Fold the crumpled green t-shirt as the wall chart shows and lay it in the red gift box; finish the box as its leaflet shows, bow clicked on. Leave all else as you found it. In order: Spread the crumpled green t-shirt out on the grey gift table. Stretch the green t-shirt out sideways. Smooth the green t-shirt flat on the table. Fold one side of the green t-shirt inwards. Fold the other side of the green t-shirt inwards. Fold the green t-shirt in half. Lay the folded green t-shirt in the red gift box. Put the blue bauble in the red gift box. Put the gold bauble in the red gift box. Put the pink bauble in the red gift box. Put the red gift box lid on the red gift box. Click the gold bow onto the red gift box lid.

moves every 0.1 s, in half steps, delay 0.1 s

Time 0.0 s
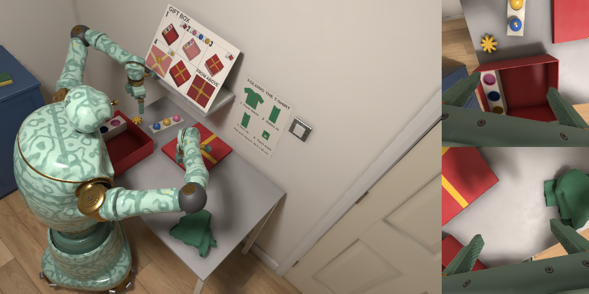C551 R513790442500600500544500410110e519723372 L452776520500600501545501411110e390720556

hold
B500498501
B498493503
R499500498 L499498498 B497487507
B496480510
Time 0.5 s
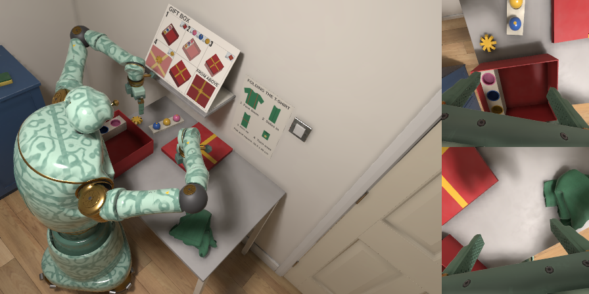C551 R514790441500600500545500411110e520723370 L452776517500600501546501411110e389720553

B494473513
B493467516
B492462519
B491457521
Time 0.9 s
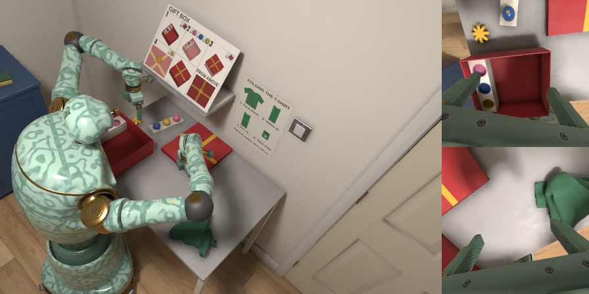C551 R516790432500600500549500413110e526723362 L451776506500600501550501413110e386720539

B490453523
B490449525
B489446526
B489445527
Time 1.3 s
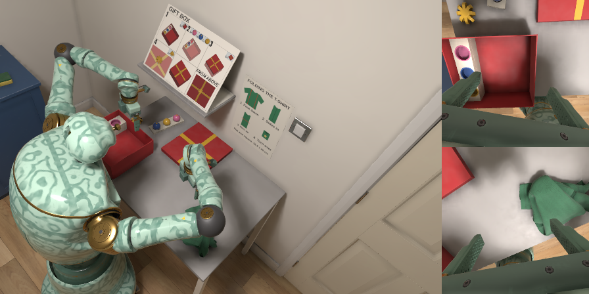C551 R521790419500600500556500417110e537723350 L450776488500600501556501417110e383720515

B489444527
L500500500 B489443528
B489443528
B489445527
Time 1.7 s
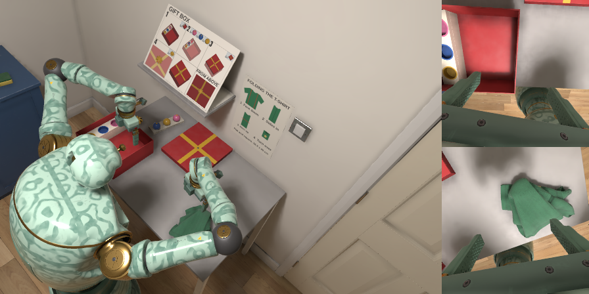C551 R528790405500600500563500422110e549723338 L452776467500600501563501423110e382720489

B489447526
B490450525
B491454523
B491458520
